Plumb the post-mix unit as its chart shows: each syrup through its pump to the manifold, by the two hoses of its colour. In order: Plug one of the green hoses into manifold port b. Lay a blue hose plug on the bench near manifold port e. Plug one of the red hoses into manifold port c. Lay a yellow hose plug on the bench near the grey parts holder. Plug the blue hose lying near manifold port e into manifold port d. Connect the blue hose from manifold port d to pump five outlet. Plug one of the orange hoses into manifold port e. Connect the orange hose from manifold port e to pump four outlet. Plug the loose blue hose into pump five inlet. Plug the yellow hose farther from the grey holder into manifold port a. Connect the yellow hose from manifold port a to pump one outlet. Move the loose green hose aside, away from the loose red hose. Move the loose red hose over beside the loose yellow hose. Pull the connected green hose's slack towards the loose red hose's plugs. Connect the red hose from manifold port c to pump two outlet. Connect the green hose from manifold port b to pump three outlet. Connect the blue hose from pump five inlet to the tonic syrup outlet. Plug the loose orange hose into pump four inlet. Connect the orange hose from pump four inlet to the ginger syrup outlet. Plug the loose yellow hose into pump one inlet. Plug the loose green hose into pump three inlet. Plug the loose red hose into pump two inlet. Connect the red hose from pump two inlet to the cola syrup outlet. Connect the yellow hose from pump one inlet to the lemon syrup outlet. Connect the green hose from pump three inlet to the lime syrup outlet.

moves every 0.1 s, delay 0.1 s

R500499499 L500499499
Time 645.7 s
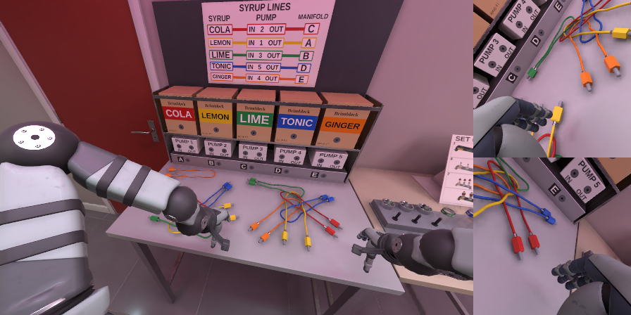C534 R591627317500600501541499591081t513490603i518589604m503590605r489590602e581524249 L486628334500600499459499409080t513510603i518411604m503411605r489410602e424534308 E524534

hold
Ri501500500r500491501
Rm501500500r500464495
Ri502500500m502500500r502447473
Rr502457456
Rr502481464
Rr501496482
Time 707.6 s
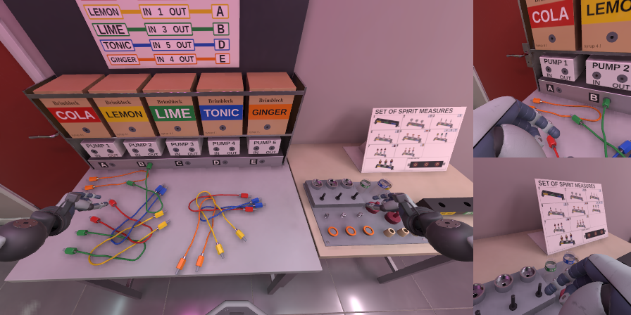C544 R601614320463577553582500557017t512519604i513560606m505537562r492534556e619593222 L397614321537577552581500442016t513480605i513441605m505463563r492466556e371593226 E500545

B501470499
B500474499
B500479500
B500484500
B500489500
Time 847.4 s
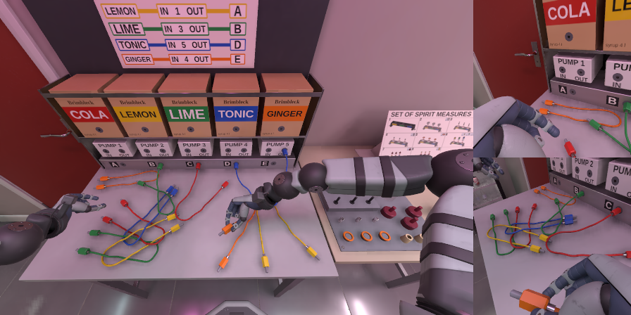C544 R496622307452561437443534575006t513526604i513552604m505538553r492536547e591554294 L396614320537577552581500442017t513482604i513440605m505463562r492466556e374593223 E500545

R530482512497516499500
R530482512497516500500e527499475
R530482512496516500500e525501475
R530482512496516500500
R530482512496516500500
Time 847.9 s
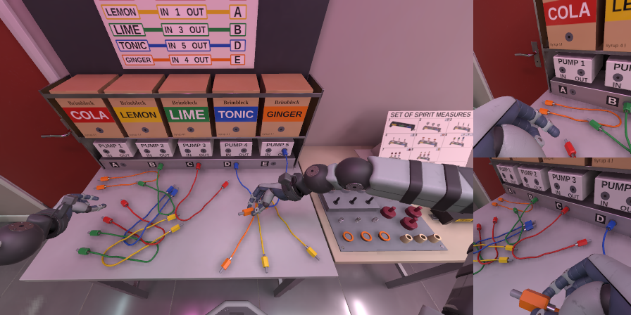C544 R511612315435558450468539586006t513526604i513552604m505538553r492536547e605553281 L396614320537577552581500442017t513482604i513440605m505463562r492466556e374593222 E500545

R530481511496517501500
R529482511497517501500
R529482511497516501500
R529482512497516501500
R530482512497517501500
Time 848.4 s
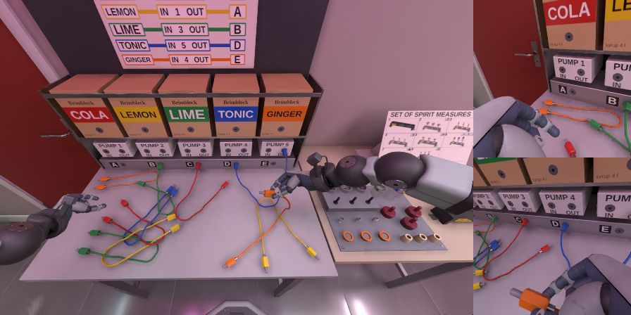C544 R526602322421553469495545589006t512526604i513552604m505538553r492536547e615554267 L396614320537577552581500442017t513482604i513440605m505463562r492466556e374593223 E500545

R530482513497518501500
R527485512497516501500
R515491506498510501500
R505497501
R500499500
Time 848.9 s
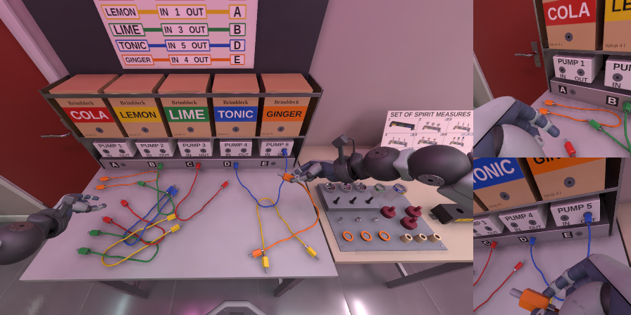C544 R538595328414550488517550585006t512526604i513552604m505538553r492536547e619555258 L396614320537577552581500442017t513482604i513440605m505463562r492466556e374593223 E500545

hold
hold
R510497506500509499500
R519496513499517499500
R519499516499521500500
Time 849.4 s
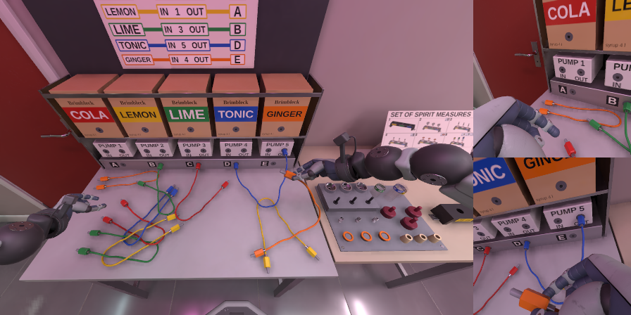C544 R541595331414551495525550583006t512526604i513552604m505538553r492536547e619555257 L396614320537577552581500442017t513482604i513440605m505463562r492466556e374593223 E500545

R514504518500521499500
R510511519500521497500
R505515520500521496500
R501519520500521496500t502516495i503485495r500501500
R499523519500521495500t502519493i503482493e480487531
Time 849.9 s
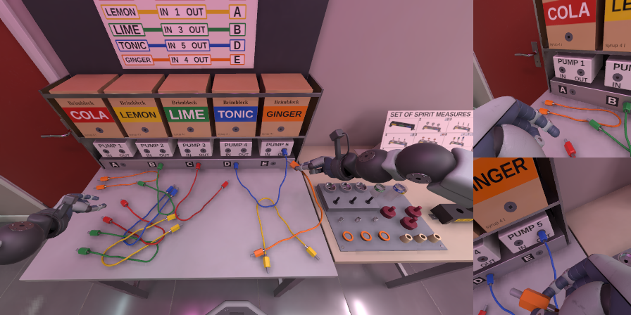C544 R547600342420554527556549567006t512527604i513552604m505538553r492536547e616552261 L396614320537577552581500442017t513482604i513440605m505463562r492466556e374593223 E500545

R498525520500521495500t502516495i502485495m500500499e474488537
R497525521499520495500t503518493i503482493
R496524522498521495500t503515495i503485495
R496523523498521494500t503518493i503482493
R496520526498521495500t504521491i503479490
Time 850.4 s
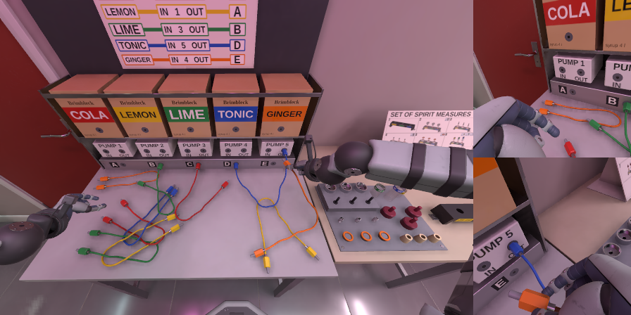C544 R546614355441561553581544539006t512527604i515552605m505538552r492537547e601545281 L396614320537577552581500442017t513482604i513440605m505463562r492466556e374593223 E500545

R496518529498520496500t504520492i502481492
R496519530498519496500t504521491i504480491
R497522529498516496500t503519493i503483493
R498525521498511498500t504521491i503480491
R500526513499506499500t504524489i503477489
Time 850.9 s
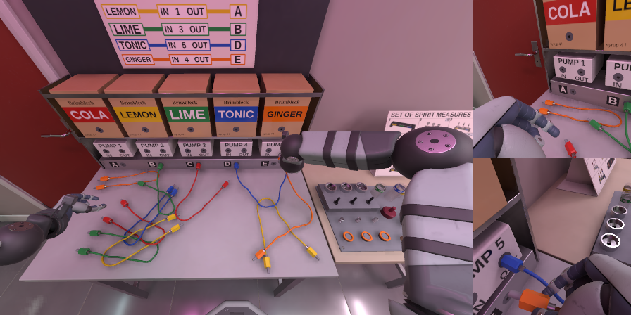C544 R545626371466568565592539508005t512527604i513552604m505538552r492537547e575547299 L396615320537577552581500442017t513482604i513440605m505463562r492466556e375593222 E500545

R502526509500503500500t504523490i504478490
R502525507500502500500t503515495i503486495r500500499
R501525507500502500500t502513496i502487496
R500526508500502500500
R500526508500502499500t502514496
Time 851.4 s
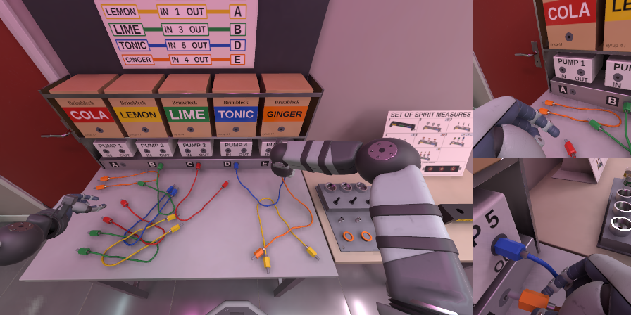C544 R545640377470568567592538502006t512527604i515552605m505538552r492537546e567557305 L396614320537577552581500442017t513482604i513440605m505463562r492466556e374593222 E500545

R501524508
R501519506500501500500
R502513503
R501506501500501501500
hold
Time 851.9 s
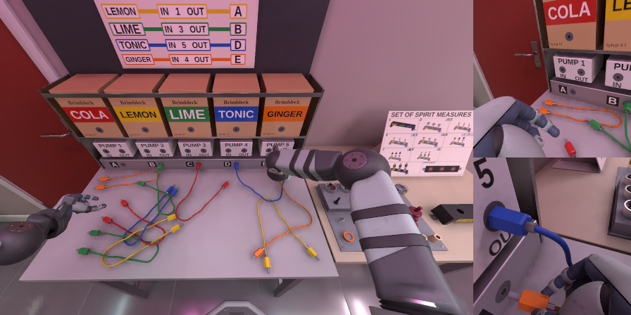C544 R545650381473569567593537500006t512527604i515552605m505538552r492537546e562566308 L396614320537577552581500442017t513482604i513440605m505463562r492466556e374593222 E500545

hold
R501500499
hold
R501500500499502500500
R500499501498504500500
R498499502498505500500
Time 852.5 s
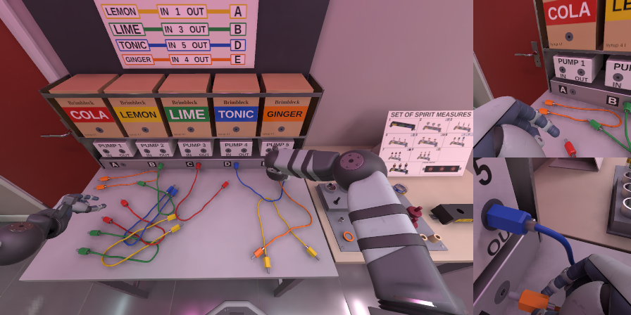C544 R545651381474570567593537497006t512527604i515552605m505538552r492537546e561567308 L396614320537577552581500442017t513482604i513440605m505463562r492466556e374593222 E500545

R498499503498506500500
R499499502498506500500
R500499501499504500500
R500499502
R501500503
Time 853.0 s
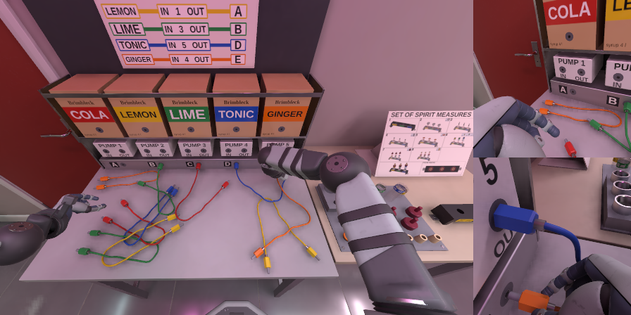C544 R544651382480572567592537487006t511527604i515552605m505538552r492537546e555569309 L396614320537577552581500442017t513482604i513440605m505463562r492466556e375593222 E500545

R502500504501501500500
R501500503503501500500
R500500502505502500500
R500500501506502500500t504518494i501483494r500500501
R500500501505501500500t504521492i502480492
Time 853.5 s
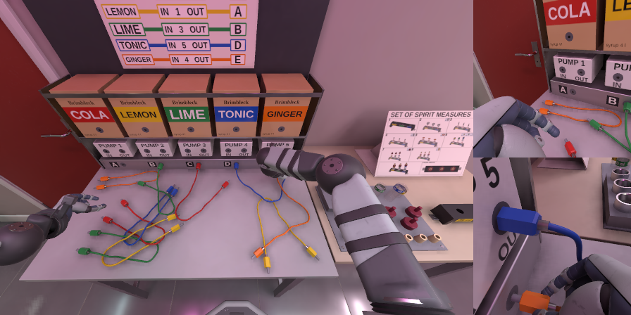C544 R544651385482568571592538487006t510527604i515552605m505538552r492537546e554571309 L396614320537577552581500442017t513482604i513440605m505463562r492466556e374593223 E500545

Rt505524490i503476489
R501499501t505527488i503473487
R500498501500500501500t506529486i502470484
Rt507530485i504469483
hold
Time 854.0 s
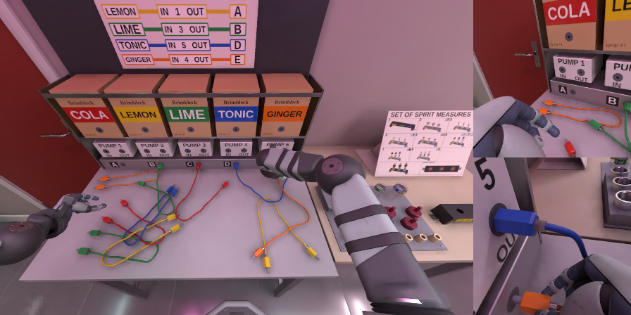C544 R544651385483566573592538487004t508528604i514552605m505538552r492537547e553571309 L396614320537577552581500442017t513482604i513440605m505463562r492466556e374593222 E500545

R500499500501500500500t509536480i507465479
R499499501504501500500t511542471i509459469
R498499501506502500500t512543469i510458467
R497499502508502501500t512543469i510457467
R497498502510503501500t512541470
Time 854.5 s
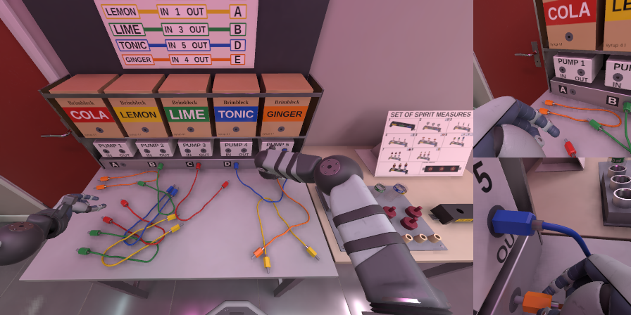C544 R543651385485562577591538487002t507532602i513555605m505538552r492537547e553572309 L396614320537577552581500442017t513482604i513440605m505463562r492466556e374593222 E500545

R497498503512504500500t513539472
R496499504512504500500t513538472
R496497506508503501500t513537473
R497496508504501501500
R497496509
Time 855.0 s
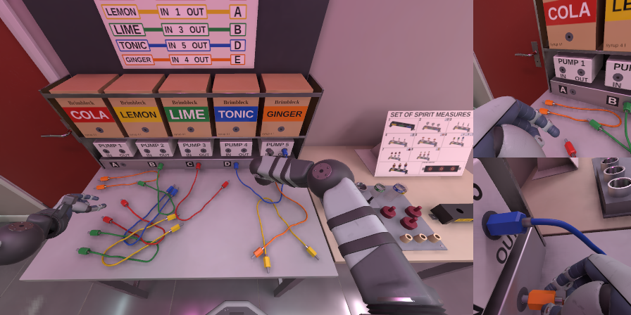C544 R542650386490550586590541487000t506537601i513559605m505538552r492537547e550575310 L396614320537577552581500442017t513482604i513440605m505463562r492466556e374593223 E500545

R497496508
R496496510
R495496511
R496496512t513532475i512447466
R497496512
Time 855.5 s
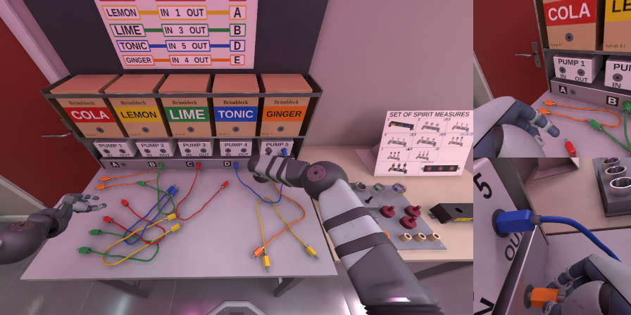C544 R541650389490550586590541486000t506540600i512563605m505538552r492537547e547577310 L396614321537577552581500442017t513482604i513440605m505463562r492466556e374593224 E500545

R497495512
R497495513
R498495512
R498495509t511528478i513444466
R498495509503499500500
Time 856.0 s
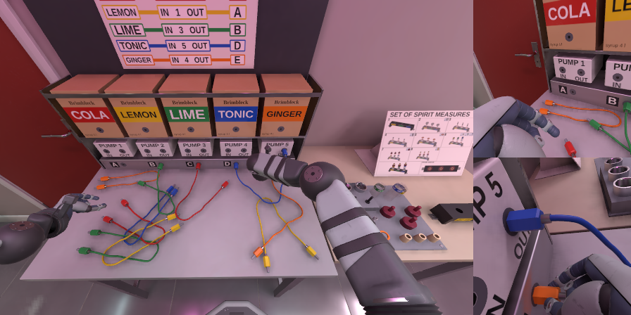C544 R540649390490551586590540486000t508543598i511566605m505538552r492537547e546577310 L396614320537577552581500442017t513482604i513440605m505463562r492466556e374593224 E500545

hold
hold
hold
R503499505t511523483i512446472m500500501r500499500
R506501501t507506496i507460487m500498503r500498503
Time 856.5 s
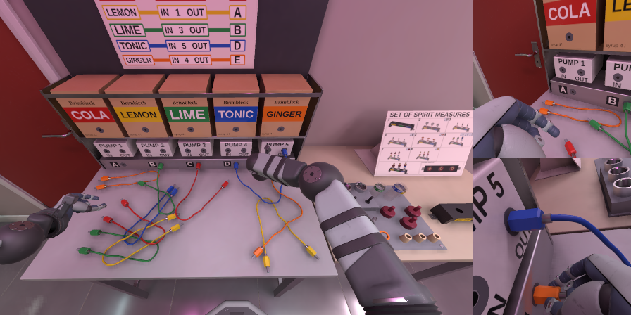C544 R540649390491551586591540486000t507544598i511567605m505538552r492537547e545577310 L396614320537577552581500442017t513482604i513440605m505463562r492466556e374593224 E500545

R508503499t505485505i503484499m500500506r500499504
R507503499t504479505i501496500m500499508r500498507
R504502499t505481504m500500507r500498507
R501500497t502486502r500500507
R499495491499499500500t500495500r500501506
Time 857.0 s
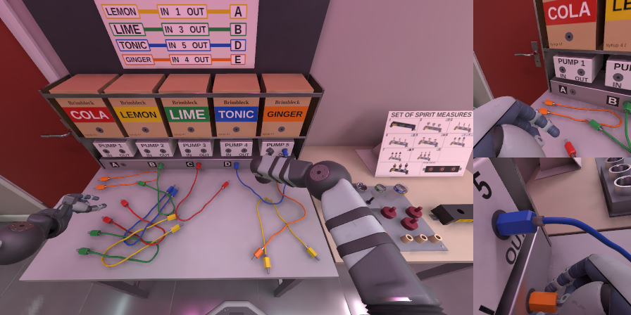C544 R543650389490549587590541487013t512523604i512560605m505536560r492533553e549576309 L396615320537577552581500442017t513482604i513440605m505463562r492466556e374593222 E500545

R498490484497498501500t499500500
R495484476495496501500t500502500i501496500r500502503
R492478471494494501500t500502500r500501499e519476498
R492473468495489500500i500499500r500500497
R493470468496483499500
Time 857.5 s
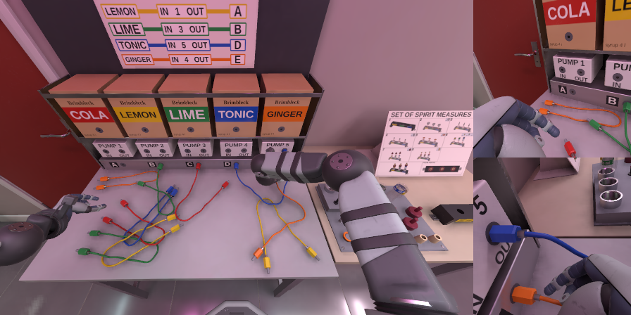C544 R539643378483556581591541491017t513519605i513559606m505536562r492535558e556568309 L396615320537577552581500442017t513482604i513440605m505463562r492466556e375594222 E500545

R495472470497480498500
R497477472498479498500
R498482474498479498500
R498487476499479498500
R498491477499479499500
